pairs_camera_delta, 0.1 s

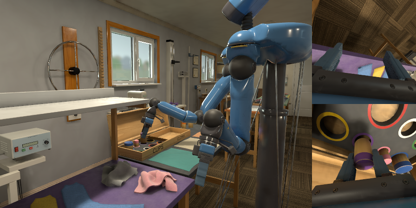R -83 206 1356, -33 94 6, 14 11 -98, 39. L 151 265 719, -27 94 -21, -18 -26 -95, 94. Base. Camera 441, -1 -99 -12

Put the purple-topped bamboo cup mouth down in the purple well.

R: position x=+0 y=+3 z=-1 grip=-7 | L: position x=+0 y=+0 z=+0 | base forward=+0 left=+0 turn_left=+0.0
